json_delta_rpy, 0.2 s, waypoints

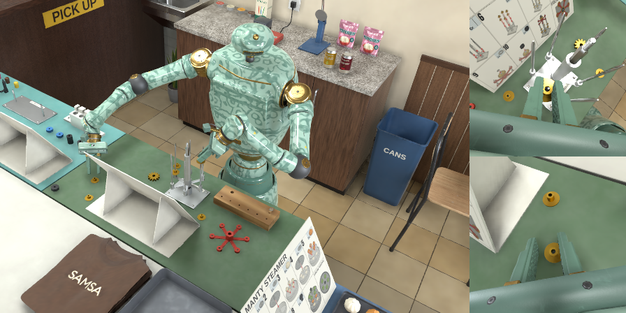R 670 -370 54, 53 45 -72, 65 -76 -1, 27. L 504 58 234, 32 -53 -78, -86 -50 -1, 13. Base. Camera 1607 845 1356, -67 -39 -63, -54 84 6

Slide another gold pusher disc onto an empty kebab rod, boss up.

{"right": {"position": {"x": 1.3, "y": 0.0, "z": -0.5}}, "left": {"position": {"x": 0.0, "y": 0.0, "z": -120.0}, "rotation": {"roll": -0.6, "pitch": 0.4, "yaw": 0.0}, "grip": 0.00}, "base": {"forward": 0.1, "left": 0.6, "turn_left": 0.0}}
